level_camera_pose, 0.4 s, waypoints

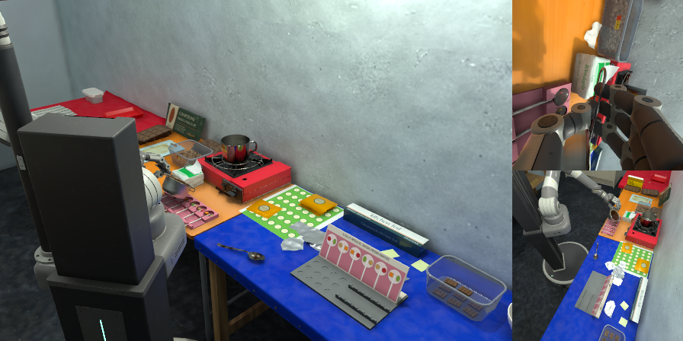R -382 800 1558, 67 47 57, 26 -87 41, 0, tips 0 -9 175, 30 3 177, 0 9 179, -30 -4 174. Base. Camera 917, 0 46 89, 100 1 0
R405700640567547557526413541000t500500500i500500500m500500500r500500500 B500500500

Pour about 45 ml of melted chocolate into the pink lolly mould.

R407700637568547557526413541000t500519490i500491496m500486494r500499499
